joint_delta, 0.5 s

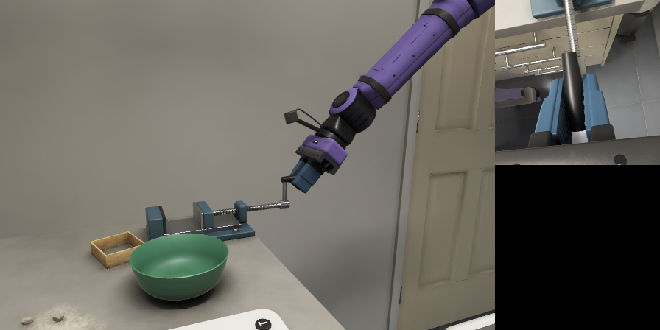R joints 19 50 48 115 15 15 -91, 750 214 991, 0 65 -76, 100 0 0, 14. Camera 129 556 1176, 92 -34 -21, -34 -94 0

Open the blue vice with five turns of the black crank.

R513513515559497437495495
